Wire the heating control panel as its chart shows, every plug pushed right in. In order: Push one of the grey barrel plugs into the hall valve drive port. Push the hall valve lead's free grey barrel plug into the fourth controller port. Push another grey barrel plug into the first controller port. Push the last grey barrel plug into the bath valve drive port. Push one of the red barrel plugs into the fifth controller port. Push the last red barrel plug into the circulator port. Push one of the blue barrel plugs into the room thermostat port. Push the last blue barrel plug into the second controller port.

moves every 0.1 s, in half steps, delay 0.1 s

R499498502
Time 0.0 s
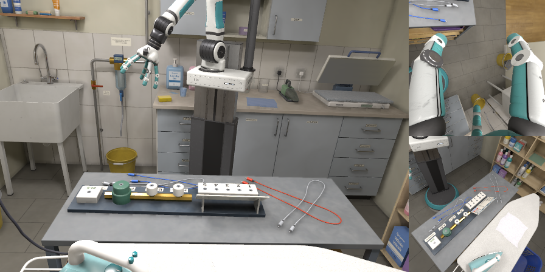C524 R433580587456588481448492585158t500410647i585472647m553573647r447573647l415472647e515469663

Ri502499499l498499499
Ri510497495l490497495
R501500502i519494489l481494489
Ri518494489l482494489
Ri516495489l484495489
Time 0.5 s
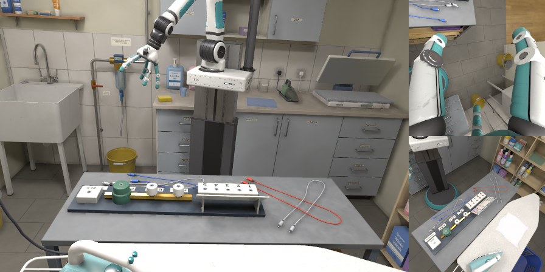C524 R433580587456588481448492585158t500410647i601467638m553573647r447573647l399467638e515469663

Ri512496491l488496491
Ri507498494l493498494
Ri504499496l496499496
hold
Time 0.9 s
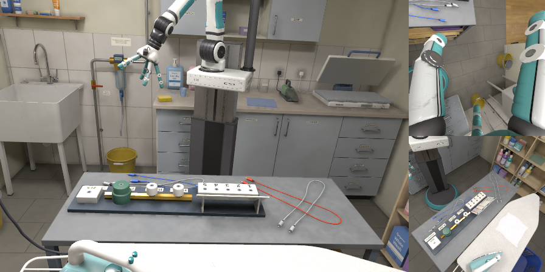C524 R433580587456588481448492585158t500410647i611464630m553573647r447573647l389464630e515469663

B503501503
B510505510
B521511520
B530517530
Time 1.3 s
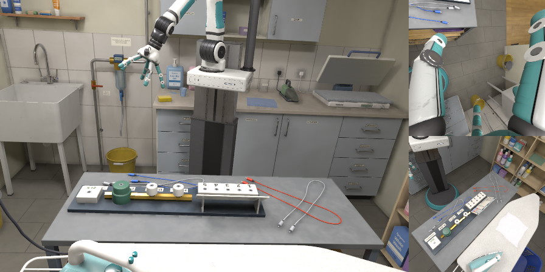C524 R437580581457588479445493584158t500410647i612464629m553573647r447573647l388464629e517469658

B538521538
B543524544
B547526547
B547527548
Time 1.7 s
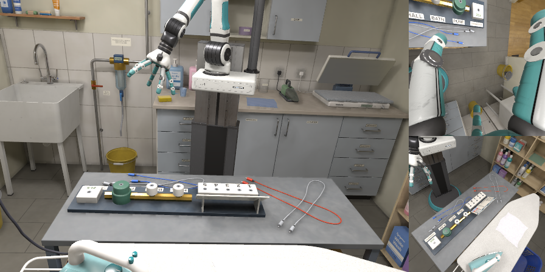C524 R456580549459588474435492576158t500410647i612464629m553573647r447573647l388464629e524469637

B546526547
B542524543
B537521537
B529516530
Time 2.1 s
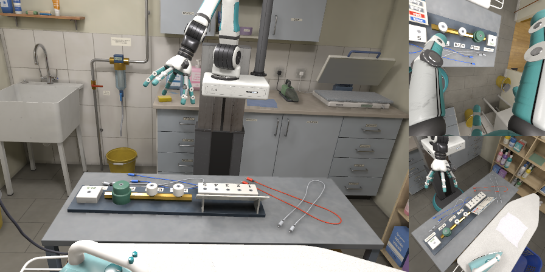C524 R479580519463588470426492567158t500410647i612464629m553573647r447573647l388464629e536469617

B520511521
B510505511
hold
hold
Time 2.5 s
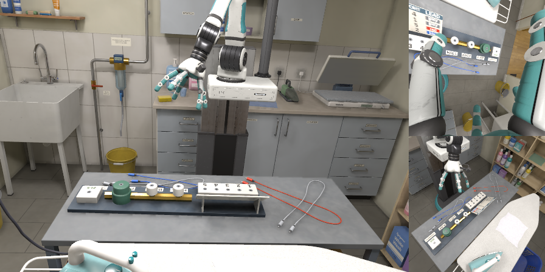C524 R487580512464588468423492564158t500410647i612464629m553573647r447573647l388464629e540469612

hold
hold
hold
hold
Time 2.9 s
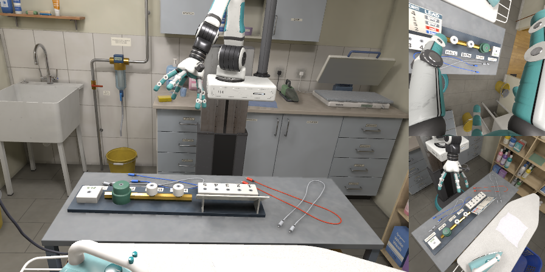C524 R487580512464588468423492564158t500410647i612464629m553573647r447573647l388464629e539469611

hold
hold
R497494510498502498500t500502500m499498500r501498500
R495492518496506496500t500506500m497496500r503496500
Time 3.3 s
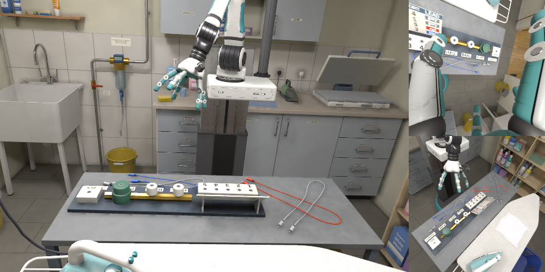C524 R487580513465588468424493564158t500411647i612464629m553572647r447572647l388464629e539469612

R493500516493514489500t500509500m495493500r505493500
R491510509489518485500t500510500m494492500r506492500
R490520501489522483500t500510500m494491500r506491500
R488524495487524481500t500507500m494491500r506491500
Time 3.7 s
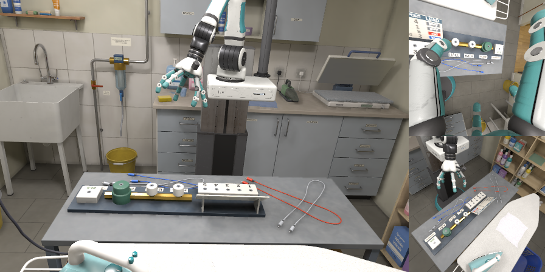C524 R485582515469589466432505573139t500422647i612464629m546563647r454563647l388464629e539469612

R487526491487524483500t500506500m494491500r506491500
R487526491487524483500t500505500m493491500r507491500
R487526491487526483500t500506500m493491500r507491500
R483526489487526485500t500507500m493491500r507491500
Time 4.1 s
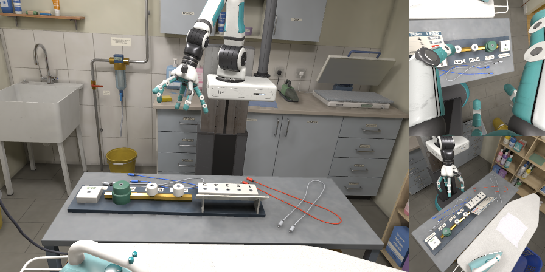C524 R483588512474589463449520584117t500430647i612464629m538552647r462552647l388464629e536469607

R481528489487526487500t500508500m493491500r507491500
R479528490487526487500t500508500m493491500r507491500
R479526490487526487500t500508500m493491500r507491500
R477526490487526487500t500508500m493491500r507491500
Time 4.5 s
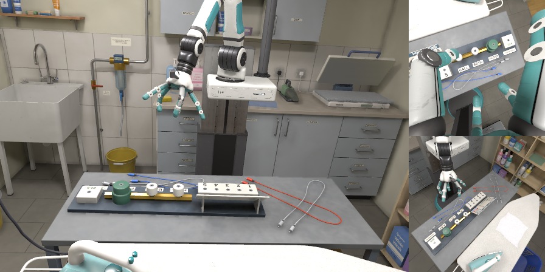C524 R478594509475588459470533589093t500440647i612464629m530542647r470542647l388464629e532471600

R474528492489526487500t500508500m493490500r507490500
R474528492489528489500t500509500m493490500r507490500
R472528492489528489500t500510500m493490500r507490500
R470530496489528489500t500511500m493490500r507490500
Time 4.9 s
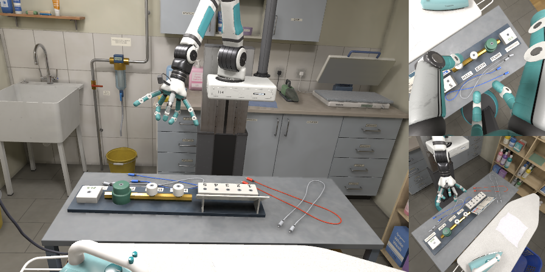C524 R473601507475587457492543590067t500450647i612464629m522531647r478531647l388464629e526473594

R470532498489528491500t500511499m493490499r507490499
R470532498489530491500t500511499m493490499r507490499
R468530500489530491500t500511500m496495500r504495500
R466532500490530493500t500512500m497496500r503496500
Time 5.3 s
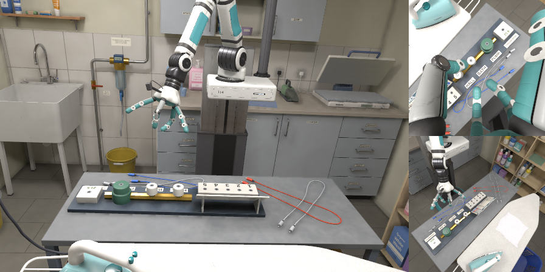C524 R466608506471585456516550585041t500464646i612464629m515520647r485520647l388464629e521476587

R466534502490530493500t500511500m498497500r502497500
R466536504490530493500t500511500
R463536507490530493500t500503498m497496498r503496498
R463536509490530493500t500511494i498500502m492489494r508489494l502500502
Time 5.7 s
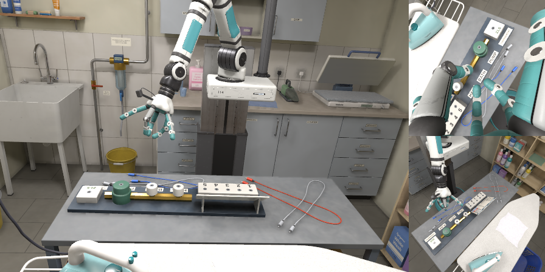C524 R458616506466584457537554576028t500476646i612464629m512517646r488517646l388464629e515481581

R465536512492530495500t500502500i501500500m500499500r500499500l499500500
R465538512492530495500t500502500i500500501m499499500r501499500l500500501
R465542514492532495500t500507497i496501504m497495497r503495497l504501504
R465542516494532498500t500498502i499500500m502504502r498504502l501500500
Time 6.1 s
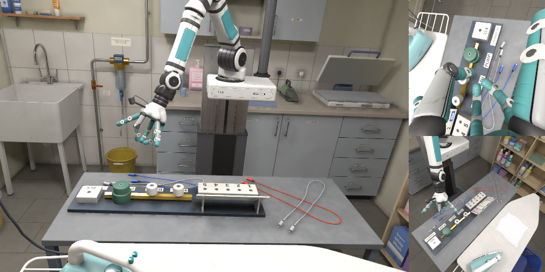C524 R450625508460583461556556561017t500481644i612464630m509513644r491513644l388464630e508486575

R467542518494532498500t500499501m501501501r499501501
R467544520494532498500t500495503i502499498m504506503r496506503l498499498
R467546520494532500500t500498502
R468546522496532500500
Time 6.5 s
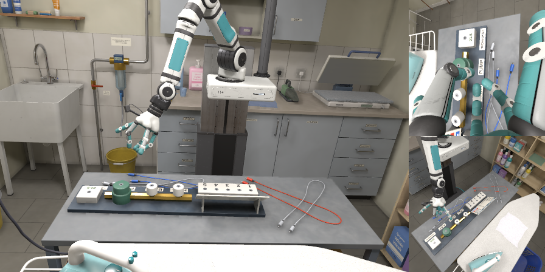C524 R442635512452582469570557543023t500479646i613463629m511516646r489516646l387463629e502494569

R470548522496532500500t500500501
R472550522496532500500
R474554522496532500500
R476556520496532500500
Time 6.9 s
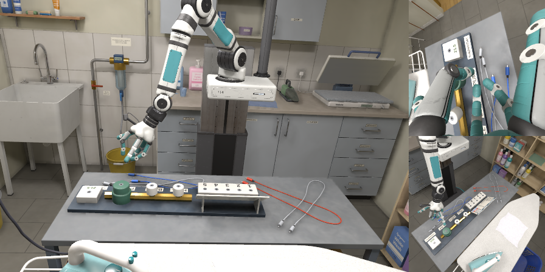C524 R435646517447582479579557523025t500479647i613463629m512517646r488517646l387463629e496503563

R479560515498532500500
R483564507498530500500
R491564491498526500500
R495556480498520500500
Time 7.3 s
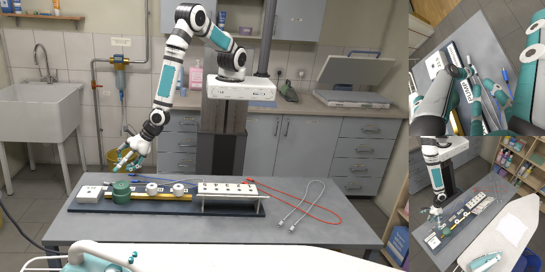C524 R431661518443582490582557504025t500479647i613463629m512517646r488517646l388463629e492516556

R502538478498512500500
R503518482
R503504490
R502500498500500500500
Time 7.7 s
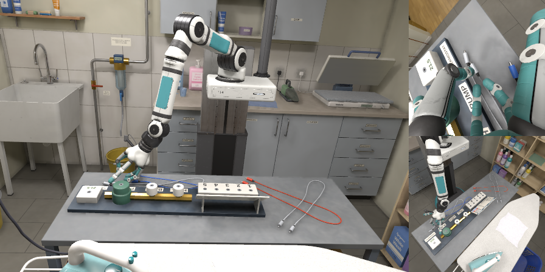C524 R431667514443582492582557499025t500479647i613463629m512517646r488517646l388463629e492522552

hold
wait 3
R502496504
R502494504
hold
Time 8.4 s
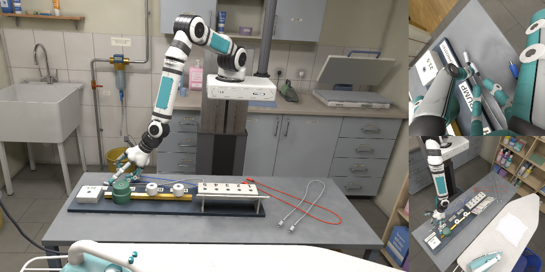C524 R431666514443582493582557499025t500479647i613463629m512517646r488517646l388463629e492522552

hold
hold
R498502502
R492504501
R486508501
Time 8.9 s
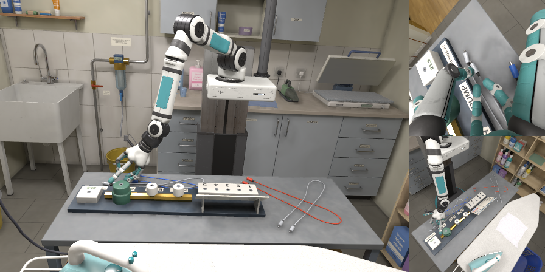C524 R430667514443582493582557499025t500479647i613463629m512517646r488517646l388463629e491523552

R484510501
R486516501
R490518501
R496514502
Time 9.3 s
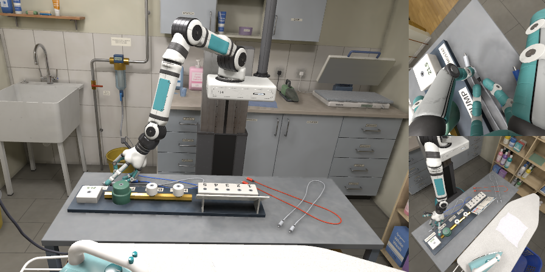C524 R427670514443582493582557499025t500479647i613463629m512517646r488517646l388463629e489527552

R498508502
R499502508
R497500518
R490498525
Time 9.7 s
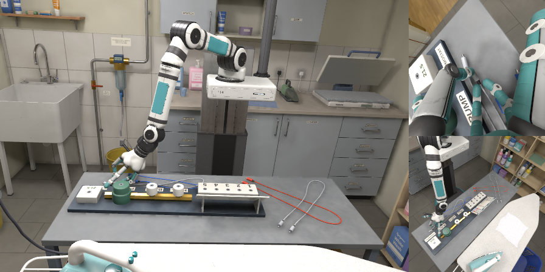C524 R426672514443582493582557499025t500479647i613463629m512516646r488517646l388463629e488528552

R482498527500500502500m501501501
R476498522501502508500
R475498518503504514500
R473498510505506518500
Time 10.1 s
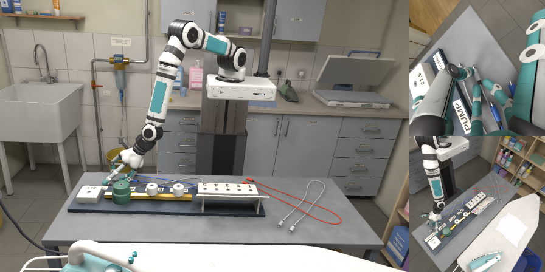C524 R422672519440580494580560498025t500479647i613463629m512516646r488517646l388463629e486529554

R473498506506508523500
R474500504506508523500
R474498504504506522500
R476498502505504516500
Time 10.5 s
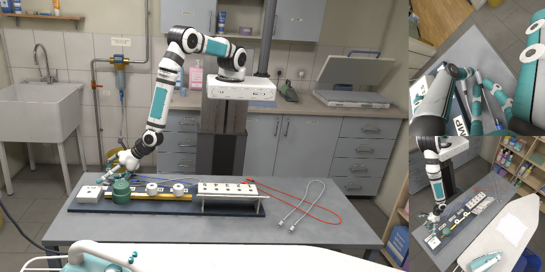C524 R415672521428569501569572497025t500479647i613463629m512516646r488517646l388463629e486535551

R482500501503502510500m501502501
R492504501
R498508502
Rr499502501
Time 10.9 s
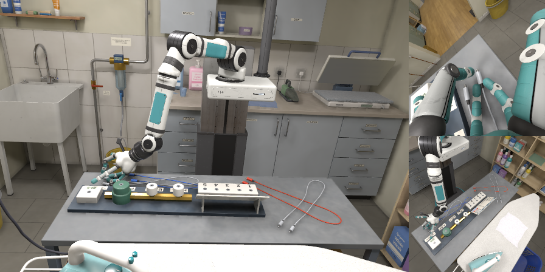C524 R412671521424565503565576498024t500479647i612463629m513515646r488515646l388463629e486538550

Rm500504501
Rr499504502
Rm500505501
Rm500506501r498505502
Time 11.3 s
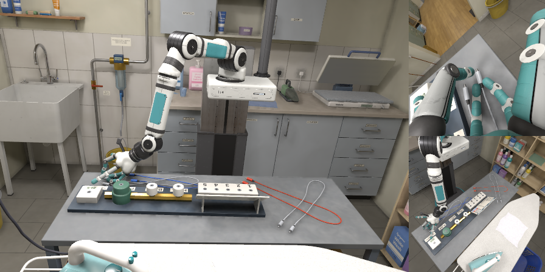C524 R412672521424565503565576498023t500479647i612463629m513514646r488514646l388463629e486538550

Rr498506502
R504502502500504502500m500507502
R510498503500506502500
R510498503500506500500m500507502r498506502
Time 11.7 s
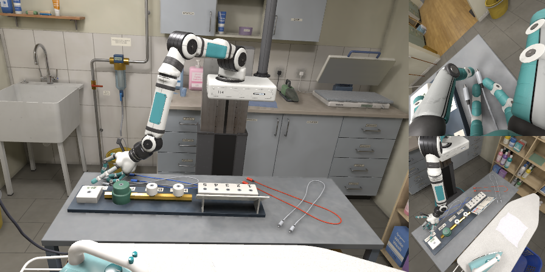C524 R412671521424564504564576496024t500479647i613463629m512516646r488516646l388463629e486538550

R502502504t500501500m500505502r499505502
R500508504t500505500m498498501r502498501
R504514504t500506500m496494500r504494500
R504516502t500506500m496494500r504496500
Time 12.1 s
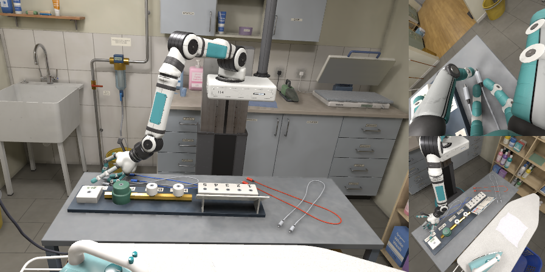C524 R413672521424565506565576495022t500482647i612463629m512515647r487515647l388463629e487538550

Rt500506500m496497500r505497500
Rt500504499
Rt500503498i499501501m497500499r503500499l501501501
Rt500504497i496502503m496499498r504500498l504502503
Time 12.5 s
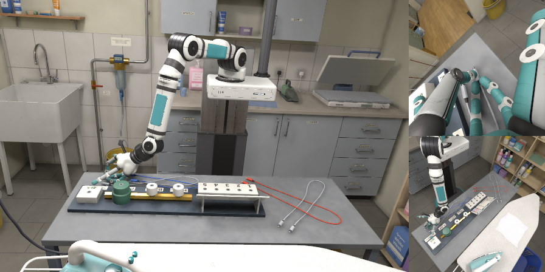C524 R413673521424565506565576495008t500488647i612463629m509508646r491508646l388463629e487539549

R500502504t500505498i494502505m495498498r505498498l506502505
R500500504i494502505l506502505
R500498504i494502504l506502504
R500496502i494502505l506502505
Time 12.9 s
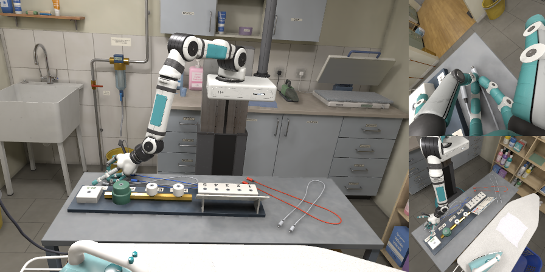C524 R413673521424565506565576495003t500493644i607465634m508507645r491507646l394465634e487539549

R500494502i494502504l506502504
R502492502r505499498
R502492502i496501503l504501503
R502490502
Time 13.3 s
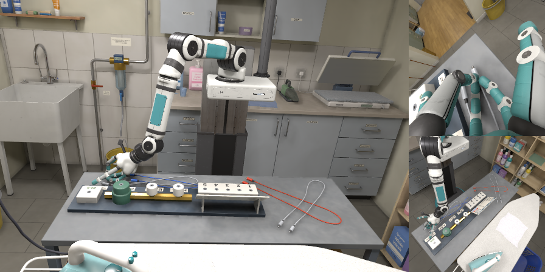C524 R413672521424565506564576495003t500493644i600468639m509507646r491507646l400468639e487538550

R502486502
R502480502
R502472502
R500466500i500500499l500500499
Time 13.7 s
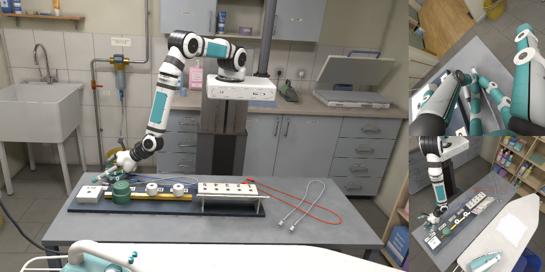C524 R413669521424565506564576495003t500493644i599468640m509507646r491507646l402468640e487535550

R502468502m495499498
R502476502i500500499l500500499
Ri501500500l499500500
Ri500500501l500500501
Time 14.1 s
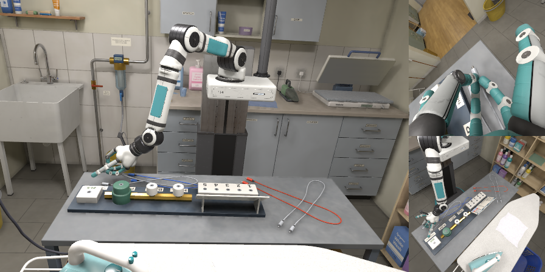C524 R413664521424565506565576495003t500493644i598468640m508507646r491507646l402468640e488531551

Ri500500501l500500501
hold
R499488508504494502500i500500499l500500499
R497474516510486503500i501500499l499500499
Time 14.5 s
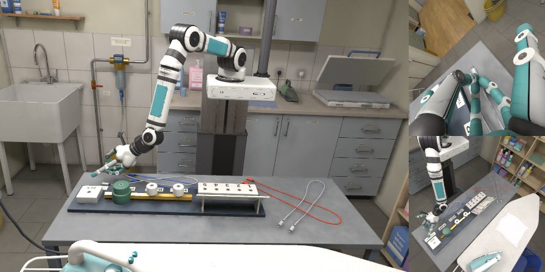C524 R413664521424565505564576496003t500493644i599468641m508507646r491507646l401468641e488530551

R497464518516478503500i501500499l499500499
R497462516524468504500i499500500l501500500
R497464508530462504500i499500501l501500501
R500466502530460506500
